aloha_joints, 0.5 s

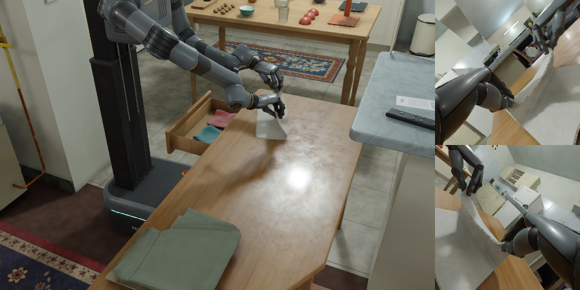R joints 71 45 -103 85 128 19 -42, 660 -51 828, 40 30 -86, 58 65 50, 0, tips 16 41 124, 24 53 126, 6 53 126, -13 47 121. L joints -1 19 -26 97 -14 -24 28, 604 150 834, 51 -6 -86, -82 27 -51, 0, tips 13 -40 124, 24 -51 125, 6 -53 126, -13 -47 121. Torso joints 691. Base. Camera 982 -1447 1657, -31 76 -57, 93 37 -1
[-0.020, 0.331, -0.445, 1.701, -0.244, -0.416, 0.490, 0.00, 0.013, -0.040, 0.124, 0.024, -0.051, 0.125, 0.006, -0.053, 0.126, -0.013, -0.047, 0.121, 1.245, 0.783, -1.804, 1.486, 2.241, 0.332, -0.740, 0.00, 0.016, 0.041, 0.124, 0.024, 0.053, 0.126, 0.006, 0.053, 0.126, -0.013, 0.047, 0.121, 0.691, 0.000, 0.000, 0.000]

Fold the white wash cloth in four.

[-0.121, 0.266, -0.433, 1.716, -0.342, -0.351, 0.480, 0.00, 0.022, -0.077, 0.105, 0.022, -0.029, 0.115, 0.006, -0.040, 0.119, -0.013, -0.048, 0.121, 1.201, 0.822, -1.822, 1.568, 2.225, 0.408, -0.782, 0.00, 0.022, 0.075, 0.106, 0.022, 0.031, 0.115, 0.006, 0.040, 0.119, -0.013, 0.047, 0.121, 0.691, 0.000, 0.000, 0.000]
